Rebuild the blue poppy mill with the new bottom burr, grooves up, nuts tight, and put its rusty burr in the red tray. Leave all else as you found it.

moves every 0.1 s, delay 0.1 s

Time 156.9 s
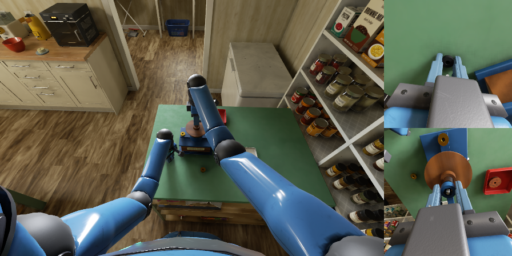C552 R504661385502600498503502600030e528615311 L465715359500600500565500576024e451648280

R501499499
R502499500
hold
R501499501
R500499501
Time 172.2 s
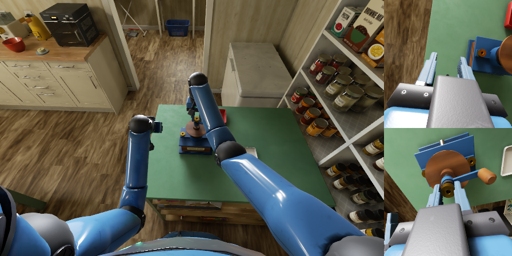C552 R504658385500600500597500476027e528616311 L453662375503582558600500494044e446652271

R500502500501556500500
R500502500501556500500
R500502500500556500500
R500502500500556501500
R500502500501556500500
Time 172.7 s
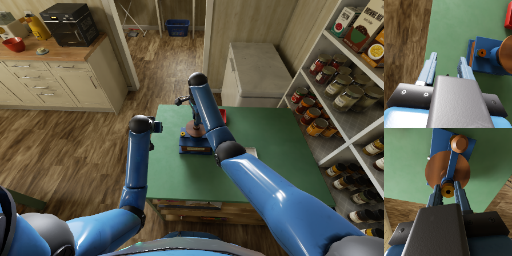C552 R504658385501600500517500401027e528615311 L453662375503582558600500494044e446652271

R500502500501556500500
R499502500501552500500
R499502500500533500500
R500502500500512500500
hold
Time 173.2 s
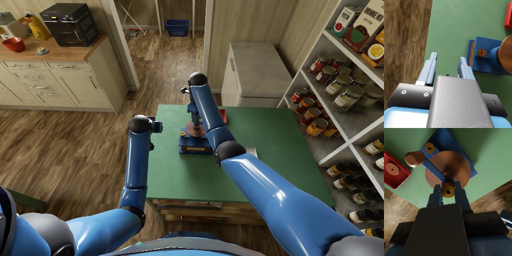C552 R504658385500600500441500419027e528615311 L452662375503582558600500494044e446651271

hold
R500500500
hold
hold
hold
hold
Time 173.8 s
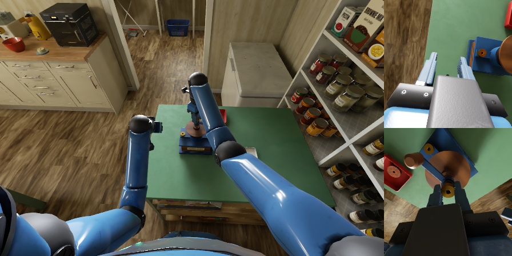C552 R504658385500600500440500420027e528615310 L453662375503582558600500494044e446651271

hold
hold
hold
R500500500500500500510
R500500500500500500508
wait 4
R500499500500495500500
R500500499500475500500
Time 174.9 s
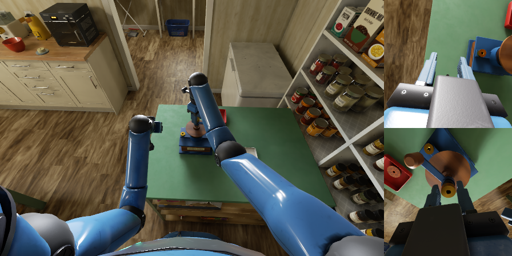C552 R504658385501600500440500420035e528615310 L453662375503582558600500494044e446651271

R500501499500455500500
R500501500500447500500
R500499500500446500500
R500499500500445500500
R500500500500445500500
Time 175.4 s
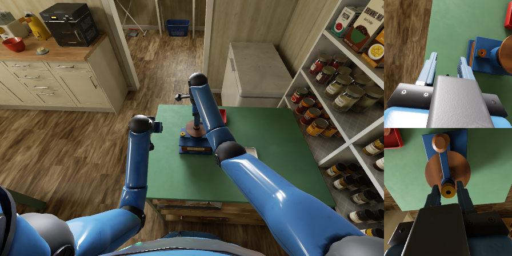C552 R504658385501600500523500403035e528616310 L453662375503582558600500494044e446651271

R500500500500445500500
R500499499500445500500
R500499499500445500500
R500500500500445500500
R500500500500446500500
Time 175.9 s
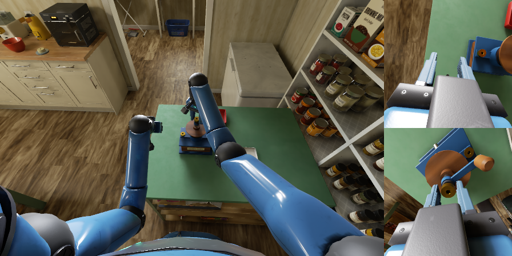C552 R504658385500600501592500461035e528616310 L453662375503582558600500494044e446651271

R500500500500446499500
R500500500500445499500
R500499500499445500500
R500499500499445500500
R500500499500445500500
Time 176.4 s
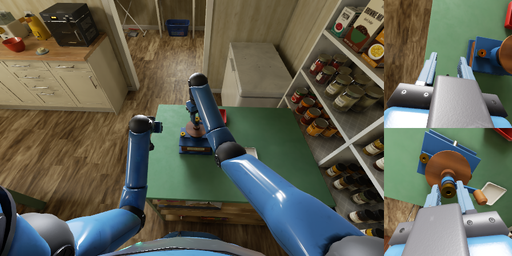C552 R504658385500600500580500560035e528616310 L453662375503582558600500494044e446651271

R500500499500445500500
R500500500500445500500
R500499500500446500500
R500499500500446500500
R500499500500445500500
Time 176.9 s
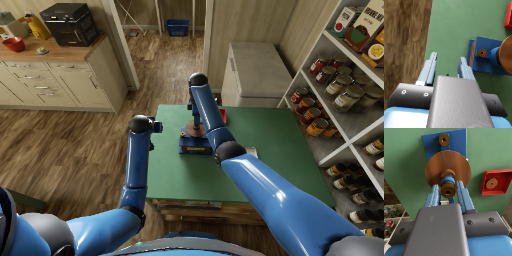C552 R504658385500600500489500599035e528616310 L453662375503582558600500494044e446651271

R500500499500445500500
R500500499500445500500
R500500500500450500481
R500500500500466500500
R500500500501488500500
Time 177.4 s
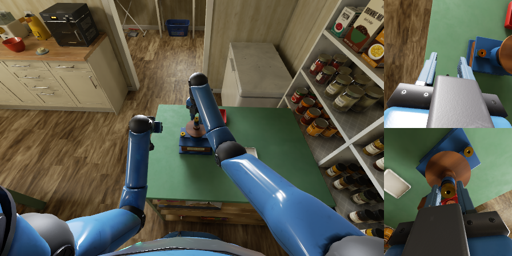C552 R504658385500600500410500543035e528616310 L453662375503582558600500494044e446651271

R500500500501521500500
R500499499500547500500
R499499499500557500500
R499499500500559500500
R499499500500559500500
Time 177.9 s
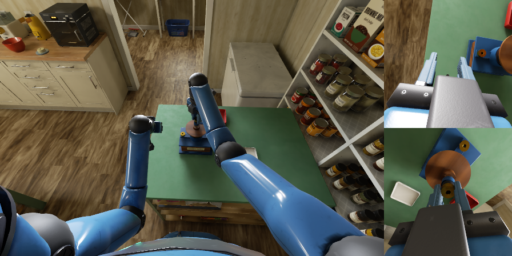C552 R504658385500600500438500578026e528616310 L452662375503582557600500494044e446651271

R499499500500559500500
R499499500501559500500
R499499500501559500500
R499499500501560500500
R499499500501560500500
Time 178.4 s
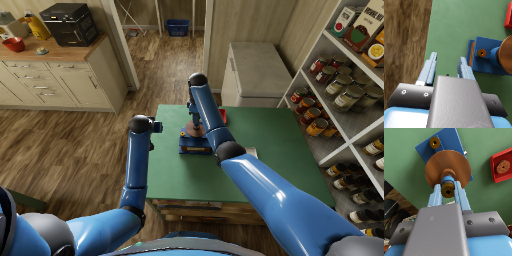C552 R504658385501600500543500590026e528616310 L452662375503582558600500494044e446651271

R499499500501559500500
R499499500501559500500
R500499500501559500500
R500499500501559500500
R500499500501559500500
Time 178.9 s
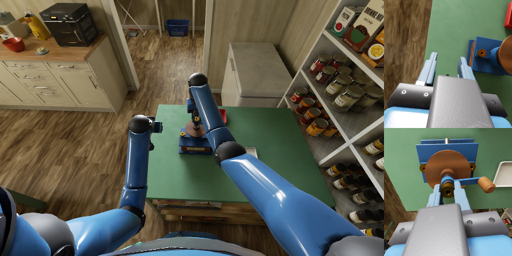C552 R504658384500600500599500489026e528616310 L452662375503582558600500494044e446651271

R500499500501559500500
R500499500501560500500
R500499500501560500500
R500499500501559500500
R500499500500559500500
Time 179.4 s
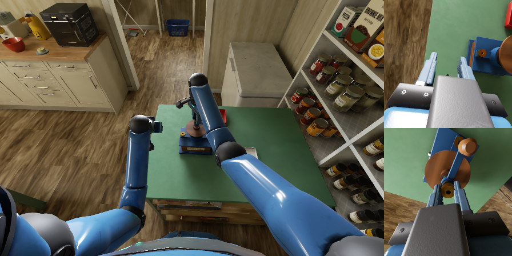C552 R504658384500600500543500410026e528616310 L453662375503582557600500494044e446651271

R500499500500559500500
R500499500501559500500
R500499500501559500500
R500499500500555500510
R500499500500537500509
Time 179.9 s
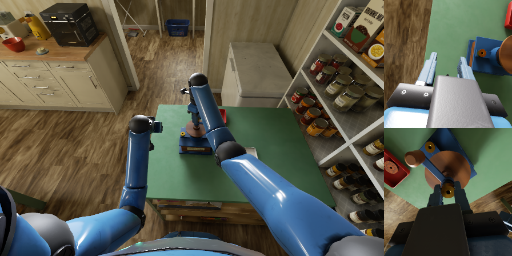C552 R504658385500600500437500422026e528616310 L453662375503582557600500494044e446651271

R500499500501513500500
R500499500501479500500
R500500499500453499500
R500500499500443499500
R500500499500441500500
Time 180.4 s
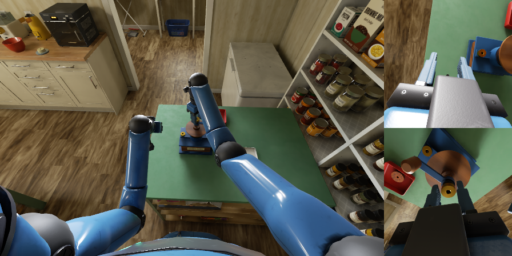C552 R504658385501600500448501414035e528616310 L453662375503582558600500494044e446651271

R500500500499440500500
R500500500499441500500
R500499500500441500500
R500500499500441500500
R500500499500441500500
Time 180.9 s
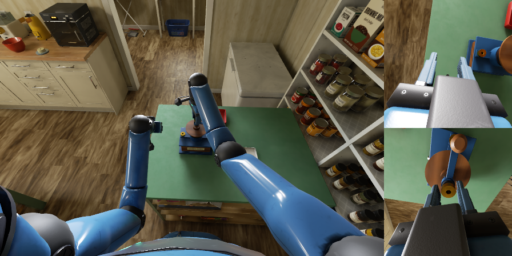C552 R504658385500600500545500411035e528616310 L453662375503582558600500494044e446651271

R500499500500441500500
R500499500500441500500
R500500500500441499500
R500500500500441499500
R500500500500441500500
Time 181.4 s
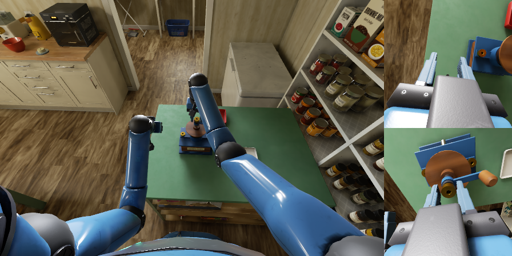C552 R504658385500600501600500502035e528616310 L453662375503582558600500494044e446651271

R500499500500441500500
R500499499500441500500
R500499499500441499500
R501500500500441499500
R500500500499441500500
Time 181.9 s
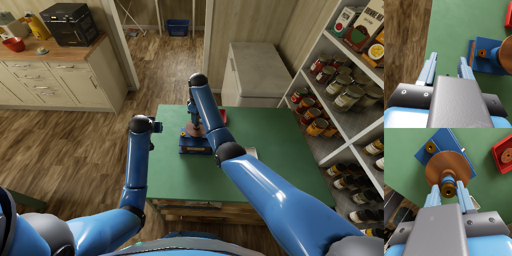C552 R504658385500600501542499591035e528616310 L453662375503582558600500494044e446651271

R500500500499441500500
R500500500500441500500
R500500499500441500500
R500499499500441500500
R500499499500445500481
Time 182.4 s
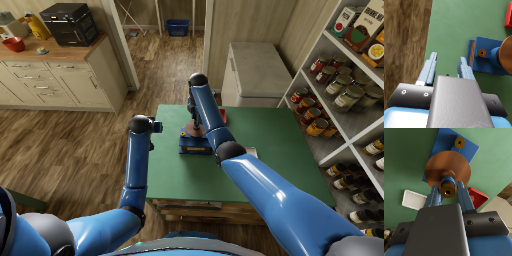C552 R504658385500600500428500569035e528616310 L453662375503582558600500494044e446651271

R500499500500463500500
R500500500500482500500
R500500500500493500500
hold
hold
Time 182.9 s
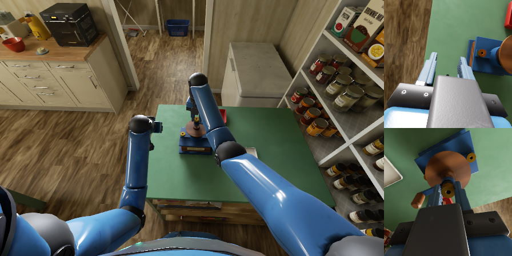C552 R504658385500600500404500528027e528616310 L453662375503582558600500494044e446651271

hold
hold
R500500499501525500500
R500500499501550500500
R500500499500559500500
R500500499500559500500
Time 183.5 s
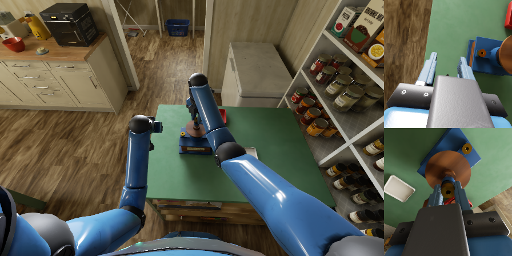C552 R504658384501600500436500577027e528616310 L453662375503582557600500494044e446651271

R500500499500559501500
R500500499500559501500
R500500499501559500500
R500500499501559500500
R500500499500559500500
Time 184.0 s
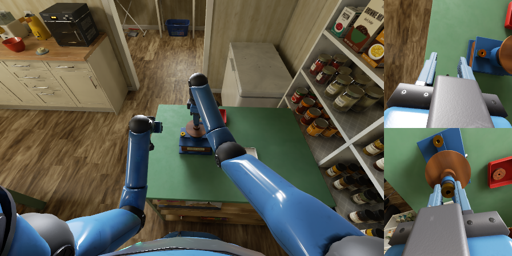C552 R504658384500600500542500591027e528616310 L453662375503582557600500494044e446651271

R500500499500559500500
R500500499501559500500
R500500499501560500500
R500500499500560500500
R500500499500559500500
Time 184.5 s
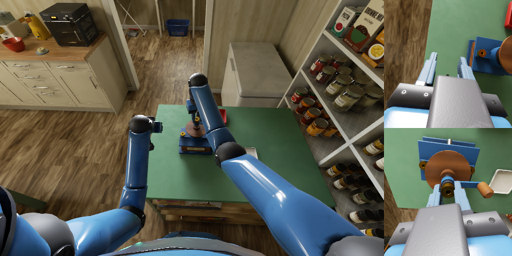C552 R504658384500600500600500502027e528616310 L453662375503582557600500494044e446651271

R500500499500559500500
R500500499500559500500
R500500499501559500500
R500500499501559500500
R500500499500559500500
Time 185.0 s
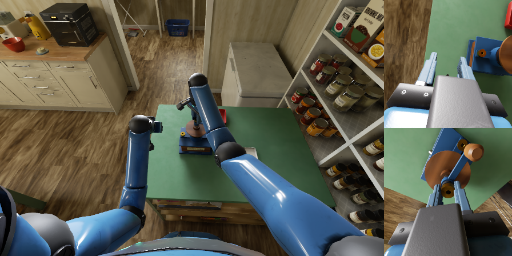C552 R504658384501600500545500411027e528616310 L453662375503582557600500494044e446651271

R500500499500560501500
R500500499501559501500
R500500499501559500500
R500500499500559500500
R500500499500556500510
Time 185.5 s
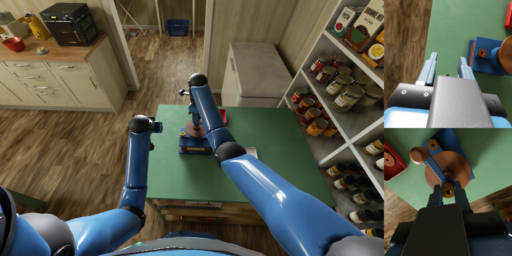C552 R504658384500600500448500414027e528616310 L453662375503582557600500494044e446651271

R500500499500539500508
R500500499500516500500
R500500499500485500500
R500500499500458500500
R500499500500447500500
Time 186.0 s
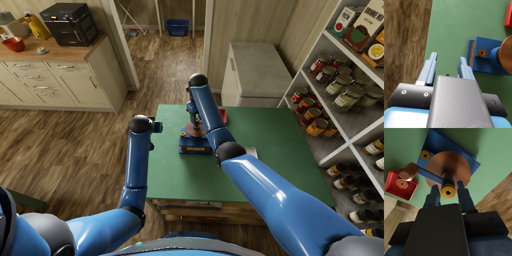C552 R504659384500600500428500431035e528616310 L453662375503582558600500494044e446651271

R500499500500446500500
R500499500500446500500
R500500500500445500500
R500500500500446500500
R500500500500446500500
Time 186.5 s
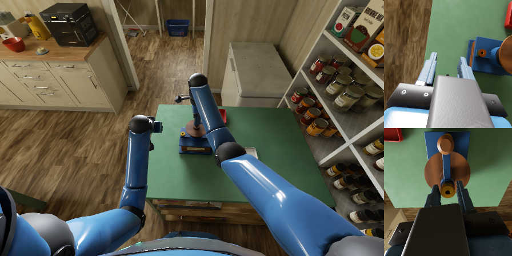C552 R504659384500600500532500405035e528616310 L453662375503582558600500494044e446651271

R500499500500446500500
R500499499500445500500
R500500499500445500500
R500500500500446500500
R500500500500446500500
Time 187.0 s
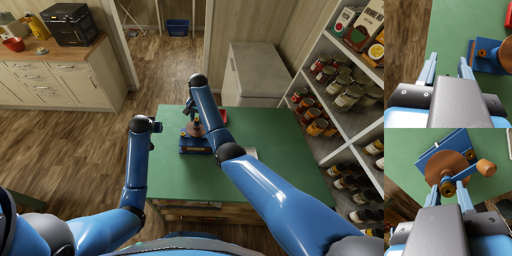C552 R504659384500600501595500470035e528616310 L453662375503582558600500494044e446651271

R500499500500446499500
R500500500500445499500
R500500500500445500500
R500499500500446500500
R500499499500446500500
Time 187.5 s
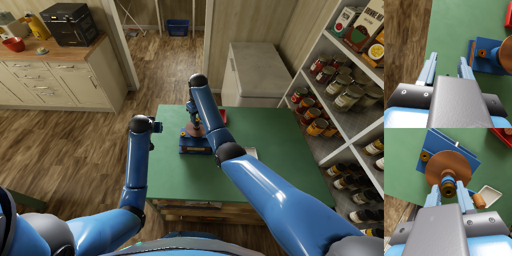C552 R504659385500600501575499566035e529616310 L453662375503582558600500494044e446651271

R500500499500445499500
R500500500500445499500
R500500500499446500500
R500499500499446500500
R500499500500446500500
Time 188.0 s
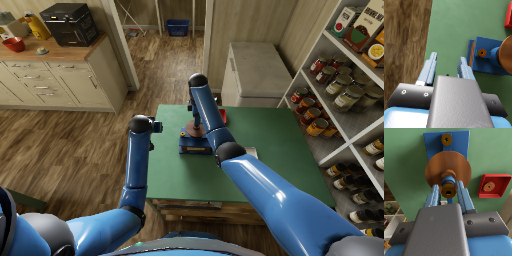C552 R504659385500600500471500596035e528616310 L453662375503582558600500494044e446651271

R500500499500449500481
R500500499500464500500
hold
R500499500501515500500
R501500500500540500500
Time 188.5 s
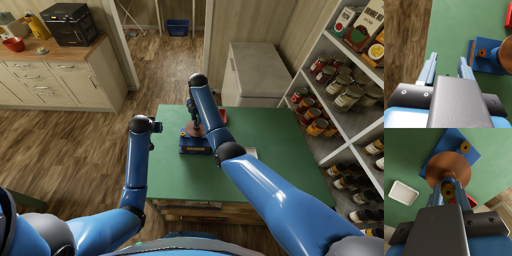C552 R504659384500600500429500571027e528616310 L453662375503582558600500494044e446651271

R501500500500551500500
R501500500500553500500
R501500499500554500500
R501500499500554500500
R501500499500553500500
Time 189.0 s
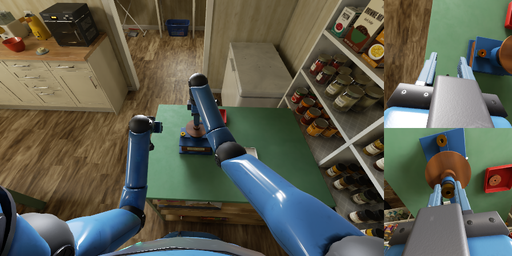C552 R504659384500600500528500596026e529616310 L453662375503582557600500494044e446651271

R501500499501553500500
R501499499501554500500
R501499498500554500500
R501499498500553500500
R500499498500553500500
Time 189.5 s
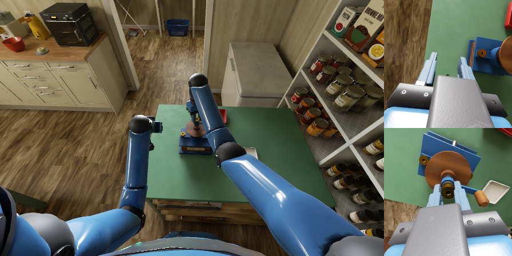C552 R504659384500600501596500527026e529616309 L453662375503582557600500494044e446651270

R500499498500553500500
R500499498500553500500
R500499498500554500500
R500499498500554500500
R500499498500554500500
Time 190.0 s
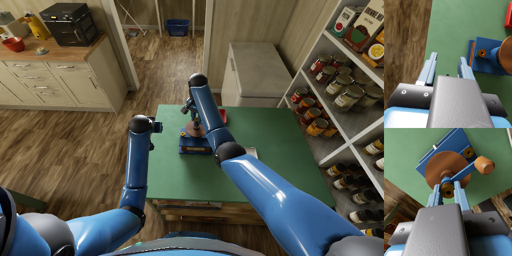C552 R504659384501600500581500442027e528616310 L453662375503582557600500494044e446651271

R500499499501554500500
R500499500501548500500
R501499500500542500500
R501499499500531501500
R501499499500519501500
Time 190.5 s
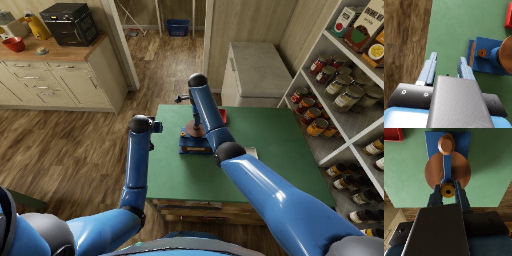C552 R504659384500600500503500400027e528616310 L453662375503582557600500494044e446651271

R500500499500509500500
hold
hold
hold
R500500499500526500500
R500500499500551500500
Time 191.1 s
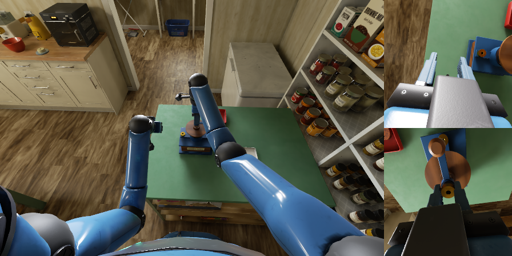C552 R504659385500600500496500400026e528616310 L453662375503582558600500494044e446651271

R500499499500560500500
R500499499500556500519
R500499499500535500500
R500499499500513500500
hold
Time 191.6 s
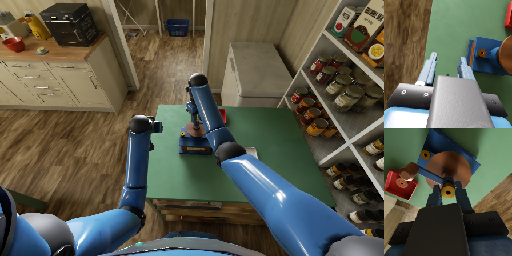C552 R504659384500600500420500440044e528616310 L453662375503582557600500494044e446651271

R500499500
R500493500
R500485500501500500514
R500479499504500501500
R501477496507500502500
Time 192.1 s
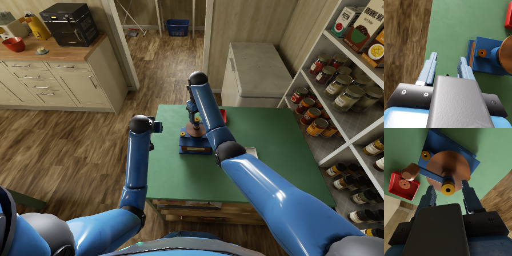C552 R504655384500600500419501441060e528616310 L453662375503582557600500494044e446651271

R504480489512500504500
R506485481516500506500
R509488472517500506500
R512488465517500506500
R513487461516500505500
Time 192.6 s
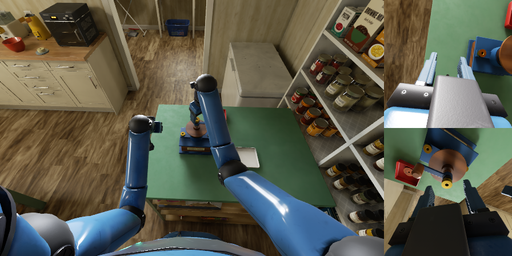C552 R507645375491596528419509442060e534635293 L453662375503582557600500494044e446651271

R514486459514500505500
R511489465511500504500
R508493477507500502500
R504497488
hold
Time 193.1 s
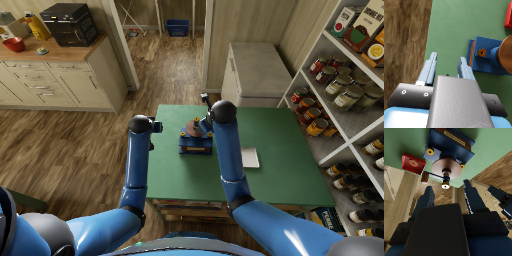C552 R513639358485587547418515445060e539645278 L452662375503582558600500494044e446651271

R500500500500500500500
hold
hold
hold
hold
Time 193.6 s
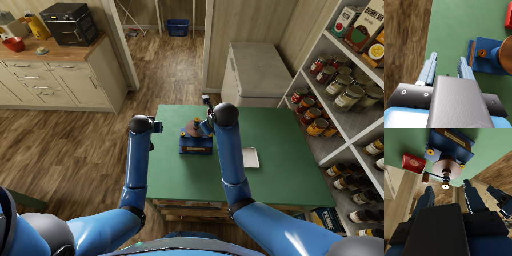C552 R513639357485587547418516445060e539646277 L453662375503582557600500494044e446651271

hold
hold
hold
hold
hold
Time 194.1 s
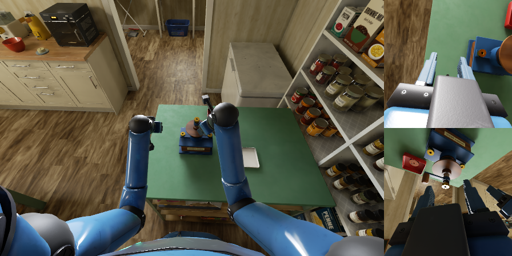C552 R513639357485587547418516445060e539646277 L453662375503582558600500494044e446651271

hold
hold
hold
hold
hold
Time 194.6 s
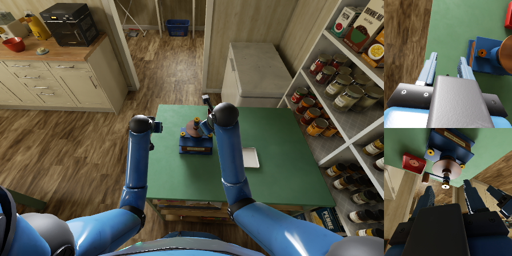C552 R513639357485587547418516445060e539646277 L453662375503582558600500494044e446651271

done
